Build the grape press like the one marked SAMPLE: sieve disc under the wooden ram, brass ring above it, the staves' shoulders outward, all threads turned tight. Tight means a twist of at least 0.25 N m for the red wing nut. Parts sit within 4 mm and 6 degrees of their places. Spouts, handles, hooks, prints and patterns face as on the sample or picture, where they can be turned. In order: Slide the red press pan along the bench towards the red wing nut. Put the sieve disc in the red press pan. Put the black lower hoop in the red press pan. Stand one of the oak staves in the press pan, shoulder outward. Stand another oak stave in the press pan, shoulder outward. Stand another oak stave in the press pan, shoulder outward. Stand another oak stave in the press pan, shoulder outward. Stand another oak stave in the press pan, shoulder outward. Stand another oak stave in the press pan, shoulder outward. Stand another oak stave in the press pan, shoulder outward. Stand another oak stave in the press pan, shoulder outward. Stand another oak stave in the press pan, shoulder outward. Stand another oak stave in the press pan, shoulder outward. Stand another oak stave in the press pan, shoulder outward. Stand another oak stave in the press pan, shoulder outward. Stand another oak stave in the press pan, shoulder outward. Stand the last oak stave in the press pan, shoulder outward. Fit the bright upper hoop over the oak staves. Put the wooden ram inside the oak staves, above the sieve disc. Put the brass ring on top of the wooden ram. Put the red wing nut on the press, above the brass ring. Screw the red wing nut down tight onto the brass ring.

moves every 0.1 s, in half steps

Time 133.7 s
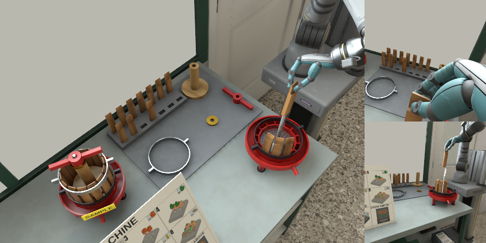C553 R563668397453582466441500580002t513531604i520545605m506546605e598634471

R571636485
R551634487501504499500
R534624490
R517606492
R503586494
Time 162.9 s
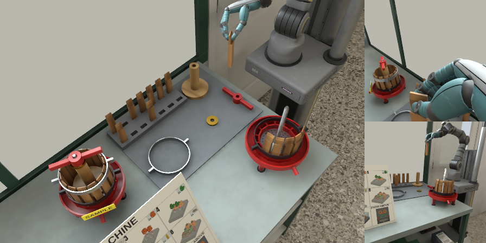C553 R526652431475567430406499533001t512532604i520546605m505546605e601635523

R629586441500480497500
R623594441500480497500
R622596443500482497500e517506500
R622598443501482499500e516502491
R620598444501482499500
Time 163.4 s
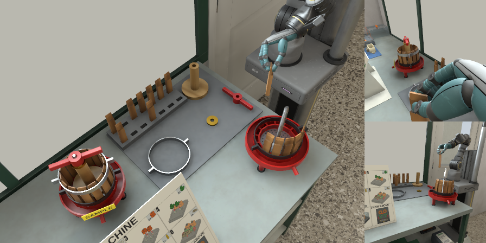C553 R553673419484567427402499520001t512532604i520546605m505546605e605637525

R621598441501480499500
R616596442500480497500
R605596448500482497500
R586596454500486497500t502511496e489484436
R553592466
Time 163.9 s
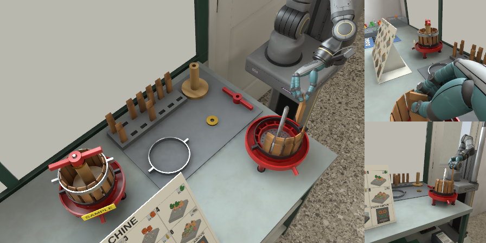C553 R577694408494567426400500508001t512532604i520546605m505546605e605635516

R526584478500496500500
R507556487
hold
hold
hold
hold
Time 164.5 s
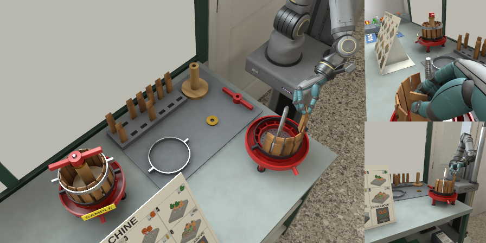C553 R579703405494567426400499507001t513532604i520546605m505546605e601633506

hold
hold
R494500500
hold
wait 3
R497502497498500504500
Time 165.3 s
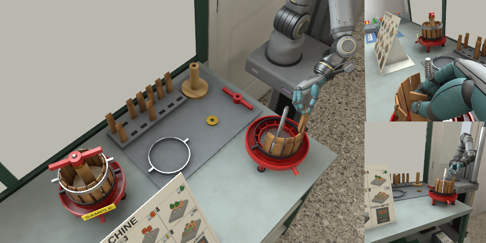C553 R579703405494567426400500507001t513532604i520546605m505546605e601633506

R497506494496502507500
R497514494
R497520494
R499526496
R500526497
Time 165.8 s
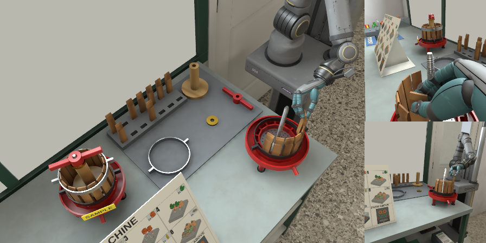C553 R579707404492565425400497508001t513532604i520546605m505546605e595632500

R503524497
R506520497e425506453
R504514499
hold
hold
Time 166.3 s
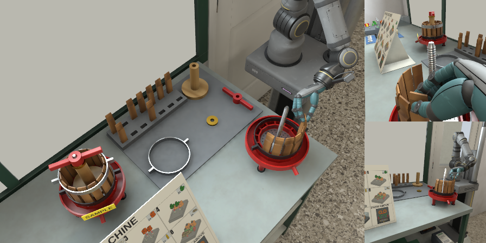C553 R580710404492565425400497508001t513532604i520546605m505546605e583632492

hold
hold
R497500500
R499502499499500501500
R499506499500500503500
R499510499t501510497i498493497
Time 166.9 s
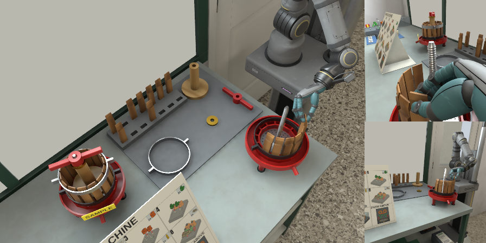C553 R580710403491565424400496508001t513532604i520546605m505546605e581633491

R497512500
R497514500
R499514501
R497514500
R497512500
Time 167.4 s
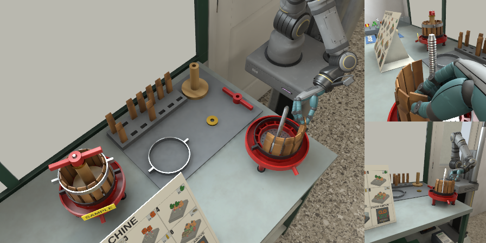C553 R580714403491565425400495508002t512531605i519545605m505545605e577634487

R497512500
R499512501
R499508501
hold
hold
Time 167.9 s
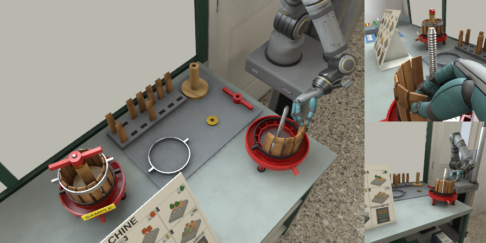C553 R580716403491565425400495508002t512531605i519545605m505545605e576636484

hold
R497500500t501506498i500497499m500498499
Rt501500500i500499500m500499500
R497502500t500499500i500501500m500501500
R499502501t500498500i499502500m500502500
R499502501t500498500i500502500m500503500
